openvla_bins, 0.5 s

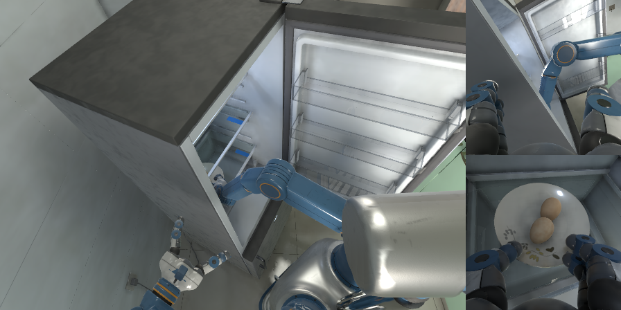R -98 152 1215, -33 -5 94, 71 -67 21, 56, tips 0 -40 116, 15 39 117, -15 39 117. L -82 219 644, 52 -69 51, 83 55 -9, 115, tips 0 72 116, 15 -71 117, -15 -71 117. Camera 1168, -15 -56 -82

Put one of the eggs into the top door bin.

110 122 161 129 131 128 123 128 129 128 128 127 128 128 127 128 128 128 128 128 128 128 255 128 128 128 128 128 128 128 128 128
